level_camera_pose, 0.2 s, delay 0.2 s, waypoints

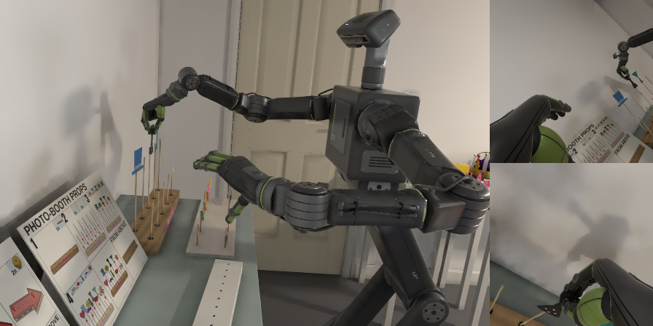R -303 276 1467, -8 100 1, -99 -8 8, 0, tips 15 40 124, 24 51 125, 7 52 125, -10 43 56, -22 41 51. L -31 264 810, -57 62 54, 45 79 -42, 96, tips 15 12 123, 21 -106 124, 4 -106 125, -13 -107 122, -28 -104 102. Base. Camera 1371, 2 24 97, 100 -8 0
R424569617492600501401492508000t500500500i500500500m500500500r500500500l500500500 L492566452443562554545579458096t500500500i500500500m500500500r500500500l500500500 B500500500

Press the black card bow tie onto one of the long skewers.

R424572617492600501401492508000t501512496i498494497m499493497 L492566452443562554546579458096
